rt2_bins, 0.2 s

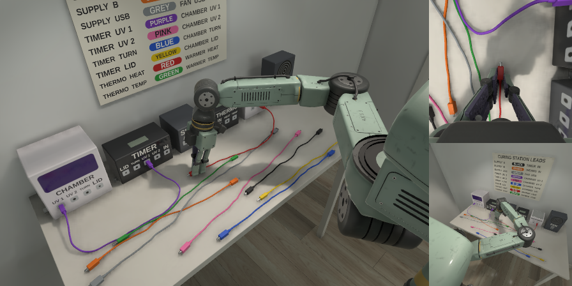R 706 41 21, 1 21 -98, 100 -7 0, 11. Base. Camera 156 394 647, 61 -48 -63, -63 -77 -3

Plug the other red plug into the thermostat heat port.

0 128 127 135 128 129 126 255 128 128 128
